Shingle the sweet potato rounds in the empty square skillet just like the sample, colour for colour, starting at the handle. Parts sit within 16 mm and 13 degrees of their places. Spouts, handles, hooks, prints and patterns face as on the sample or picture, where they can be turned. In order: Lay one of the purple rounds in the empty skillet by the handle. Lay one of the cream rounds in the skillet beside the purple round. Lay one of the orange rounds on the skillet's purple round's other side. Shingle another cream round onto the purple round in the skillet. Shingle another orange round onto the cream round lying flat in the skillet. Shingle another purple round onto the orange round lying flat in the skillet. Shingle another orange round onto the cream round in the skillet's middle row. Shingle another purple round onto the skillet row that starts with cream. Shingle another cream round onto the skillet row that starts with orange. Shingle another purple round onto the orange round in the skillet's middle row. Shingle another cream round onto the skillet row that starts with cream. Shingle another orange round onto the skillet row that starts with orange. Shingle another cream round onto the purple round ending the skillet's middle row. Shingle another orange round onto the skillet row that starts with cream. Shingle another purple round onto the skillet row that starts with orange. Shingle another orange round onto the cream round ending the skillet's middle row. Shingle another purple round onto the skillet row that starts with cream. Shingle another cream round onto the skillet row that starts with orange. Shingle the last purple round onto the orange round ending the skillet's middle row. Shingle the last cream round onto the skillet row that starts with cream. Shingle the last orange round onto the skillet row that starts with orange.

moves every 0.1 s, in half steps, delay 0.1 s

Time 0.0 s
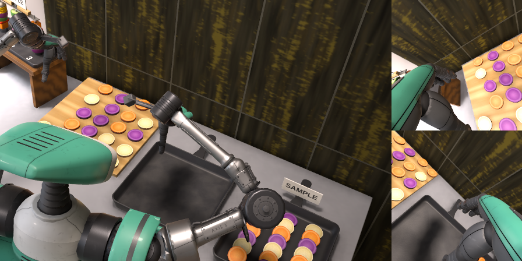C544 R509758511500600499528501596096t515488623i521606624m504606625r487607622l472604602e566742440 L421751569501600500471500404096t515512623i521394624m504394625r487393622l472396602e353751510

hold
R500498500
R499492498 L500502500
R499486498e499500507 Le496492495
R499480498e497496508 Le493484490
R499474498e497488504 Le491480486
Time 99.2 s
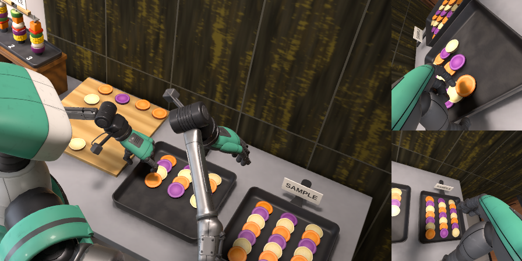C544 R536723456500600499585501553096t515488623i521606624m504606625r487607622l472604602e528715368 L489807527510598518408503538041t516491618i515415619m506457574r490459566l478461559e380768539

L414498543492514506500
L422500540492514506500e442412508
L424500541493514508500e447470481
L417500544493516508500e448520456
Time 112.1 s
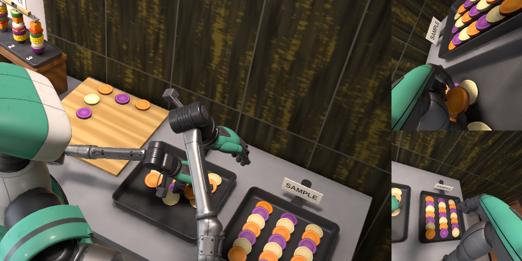C544 R536723456500600499585501553096t515488623i521606624m504606625r487607622l472604602e528715369 L532811502509598520400510498031t515484611i516423610m506455562r490457556l478459551e424785518

L508544470504508498500
L503534488504506498500t501496499i500504499
L501520497502504499500t500499500i500501500
L500508500t500501501i500500501
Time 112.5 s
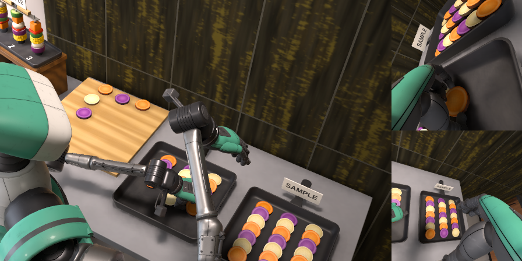C544 R536723456500600499585501553096t515488623i521606624m504606625r487607622l472604602e528715369 L534819496511597523401511504031t515484610i516423610m506455562r490457556l478459551e425787514

Lt500501502i500499503
L498498501t500502504i500498504
L497492499t499502505i500498505
L497490499t499504507i500497506
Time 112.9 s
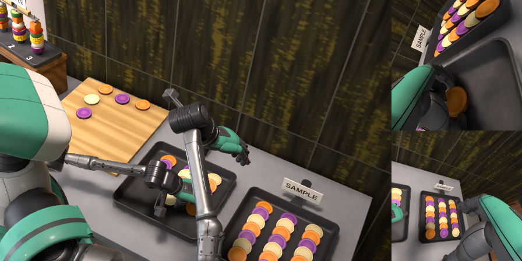C544 R536723456500600499585501553096t515488623i521606624m504606625r487607622l472604602e528715368 L534819495511597522401511504033t514485613i515420614m506455562r490457556l478459551e425787514

Li500498504
L498498501t499503504
Lt498504502
Lt499504501
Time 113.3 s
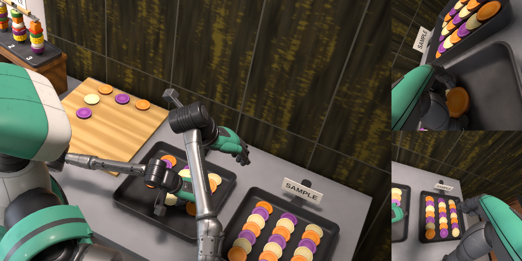C544 R536723455500600499585501553096t515488623i521606624m504606625r487607622l472604602e528715368 L533817495511597522401511504035t513486619i515417618m506455562r490457556l478459551e425787514

Lt499504500
L499502503t500505499
L497488504
L494472505
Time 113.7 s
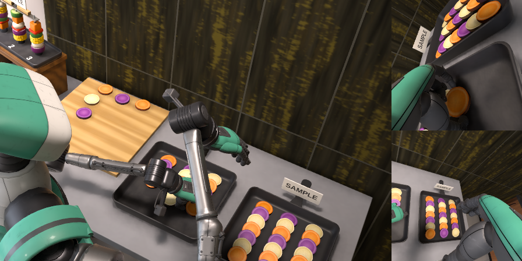C544 R536723456500600499585501553096t515488623i521606624m504606625r487607622l472604602e528715368 L533817495511597522401510504036t513487619i515417618m506455562r490457556l478459551e425787514

L477456513498500501500t502501499i500499500m500501503r500501502l500501501
L456452523496500502500i500498500m500501506r500504504l501503503e472490534
L431460537495500503500t502501499r500501505l501502505
L412474549495500503500t500501500m500500506r500501503
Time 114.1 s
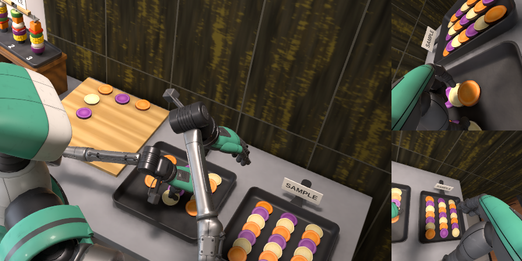C544 R536723456500600499585501553096t515488623i521606624m504606625r487607622l472604602e528715369 L527808499511597521401510504040t515490618i515416618m506456567r490459559l479461553e422786518

L403488553495500503500i500499500m500500505r500499504l500500502
L401494552495500504500m500501505l500499503
L402498554494500505500r500499503l500500504
L402502554494500505500r500500502l500500503
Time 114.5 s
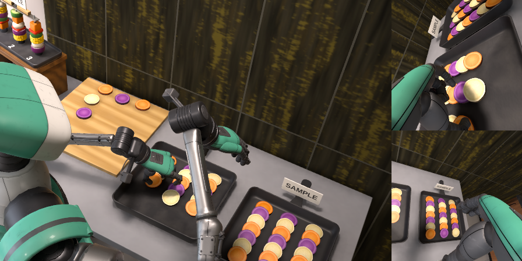C544 R536723456500600499585501553096t515488623i521606624m504606625r487607622l472604602e527715368 L506806510509598517400509504041t515491618i515415618m506456573r490458563l478461557e403783527

L402502554493500503500m500500501
L402500554495500503500t500501500r500501501
L400500555495500504500
L403500553494500505500r500501501
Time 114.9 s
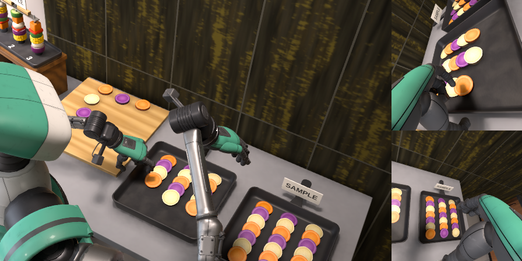C544 R536723456500600499585501553096t515488623i521606624m504606625r487607622l472604602e528715368 L485806522507599513400507503041t515492618i515415618m506457574r490459565l478461559e378771536

L424500541r500501501e430364534
L449500527496500502500e458398518
L459500520496500502500e464456490
L459500520497500504500e454508464
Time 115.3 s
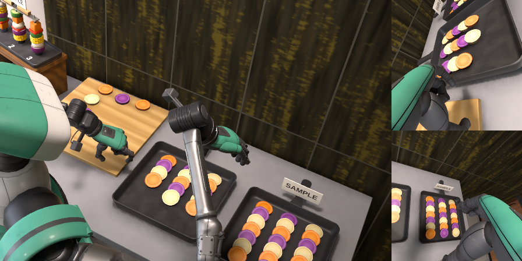C544 R536723456500600499585501553096t515488623i521606624m504606625r487607622l472604602e527715368 L470806530506599510400506503042t515492618i515415618m506457574r490460566l478461559e362746542

L444500531497500504500e439534438
L420498545496500502500e426538411
L404500555495500503500e427546393
L401500557495500504500e448558387
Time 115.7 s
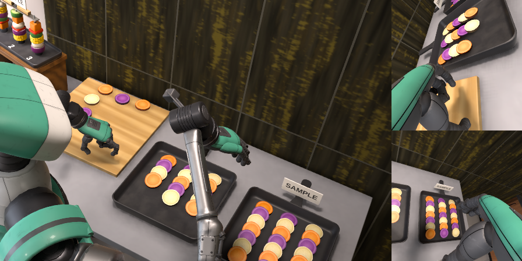C544 R536723456499600499585501553096t515488623i521606624m504606625r487607622l472604602e528715368 L458806536505600507400505503042t515492618i515415618m506457574r490460566l478461559e349750529

L403500556495500504500e470558397
L404500555495500504500e485548414
L409504550494502505500e495536438
L414510548494502505500e495516462
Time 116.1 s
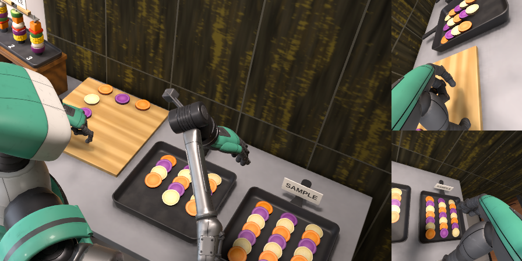C544 R536723456500600499585501553096t515488623i521606624m504606625r487607622l472604602e527715368 L434806549502600504400502502042t515492618i515415618m506457574r490460566l478461559e340762506

L430518540495500503500e495502480
L452526530496500502500
L475524517
L492510506499500503500
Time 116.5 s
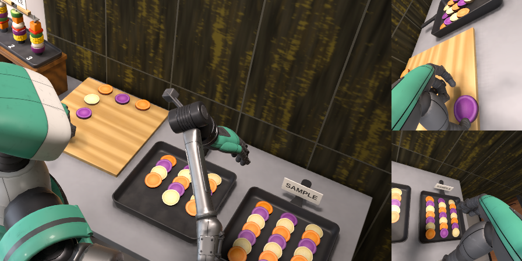C544 R536723456500600499585501553096t515488623i521606624m504606625r487607622l472604602e528715368 L420810556501600500400501503042t515492618i515415618m506457574r490460566l478461559e339764500

L500502500
hold
hold
hold
L499518503
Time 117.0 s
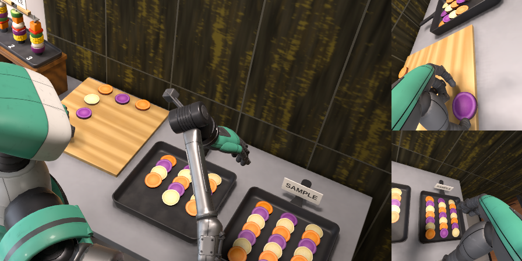C544 R536723456500600499585501553096t515488623i521606624m504606625r487607622l472604602e528715368 L420811557500600500400500503042t515492618i515415618m506457574r490460566l478461559e339764500

L497536504t500498496i500502495
L497536504t501492489i501508489
L498526501t501490492i500506495
L500516500t500496499i500503500m500500499r500500499l501500499
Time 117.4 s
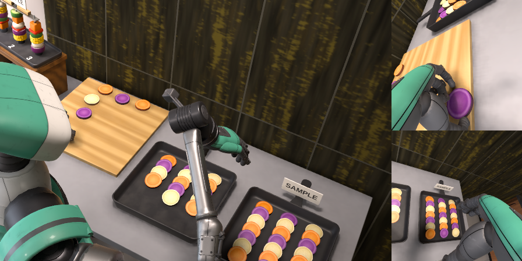C544 R536723456500600499585501553096t515488623i521606624m504606625r487607622l472604602e528715368 L419816557500600500400500503036t515489613i516419613m506457574r490460566l478461559e340765500

L500510500t500498502i500503502m500500497r500500497l501500498
L500510500t500497501i501505499l501500497
L500508500t500495499m500500497r500500497
L500494500t500493499i500505498m500500497r500500497l500500498
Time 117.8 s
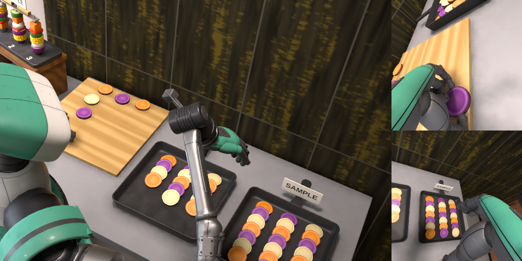C544 R536723455500600499585501553096t515488623i521606624m504606625r487607622l472604602e528715368 L420818557500600501400500503033t515486610i516422611m506457572r490460564l479461557e340765500

L502478499i500505498m500500497r500500497l500500498
L508466494
L514464489t501493499i501506498m500500497r500500497l501499498
L512476492
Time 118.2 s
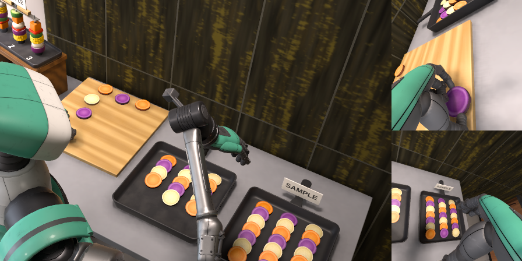C544 R536723456500600499585501553096t515488623i521606624m504606625r487607622l472604602e528715368 L420814557500600500400500503031t515485610i516422610m506457569r490460560l479461555e340765500

Lm500500497r500499497l500499498
hold
Lt500494499m500500497l500499498
L504498498
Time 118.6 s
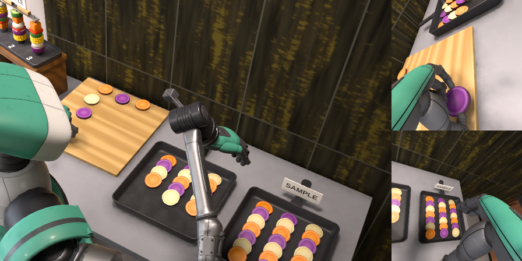C544 R536723456500600499585501553096t515488623i521606624m504606625r487607622l472604602e528715368 L422811556500600500400500503030t516485610i516423610m506457565r491459558l479460553e340764501

L517490490m500499498r499499499l500499499
L534482479502502499500
L555482467504504498500
L571486459504504498500m500499500r500498499
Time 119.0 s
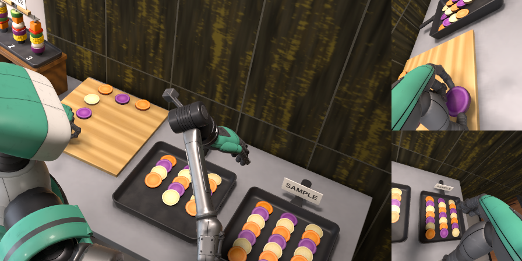C544 R536723456500600499585501553096t515488623i521606624m504606625r487607622l472604602e528715368 L426809554500600500400500503031t515485610i516423610m506456563r490459556l478458551e340764502

L582492454506506499500
L587496450508508498500e521498548
L588500449509508496500e528500553
L588500449509508496500
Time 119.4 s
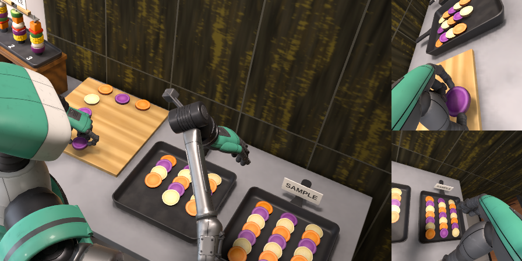C544 R536723456500600499585501553096t515488623i521606624m504606625r487607622l472604602e527715368 L443808544501600505400501508031t515485610i516423610m506455563r490457556l478458551e344765510

L588500449507508497500
L588500449507508497500
L588500449506508495500e570520553
L589500450508508494500e580536537
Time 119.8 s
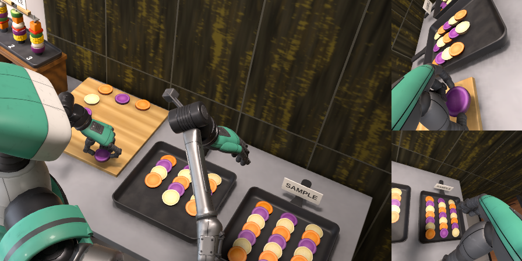C544 R536723456500600499585501553096t515488623i521606624m504606625r487607622l472604602e528715368 L462808533503599510401502514031t515485610i516423610m506455563r490457556l478458551e354765524

L589502450509508496500e589550519
L588504449507508497500e595558503
L588510449506508495500e594558488
L584520453506510495500
